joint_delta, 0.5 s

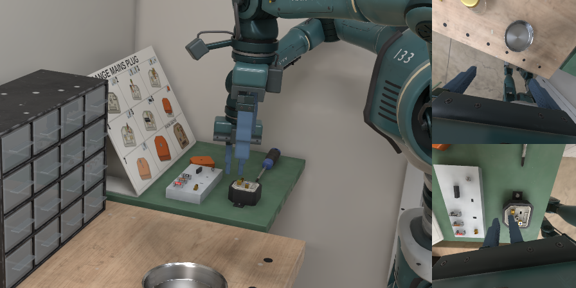R joints 95 59 -120 108 -96 65 -45, 417 -291 71, 1 0 -100, -100 -9 -1, 19. L joints -20 131 35 118 127 -79 44, 364 262 341, 0 0 -100, 0 -100 0, 110. Torso joints 505. Base. Camera 304 1292 694, 9 -94 -34, -99 -13 7

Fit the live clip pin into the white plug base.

R490412511405544494010501 L501501501499501499500500 T499 B500500500
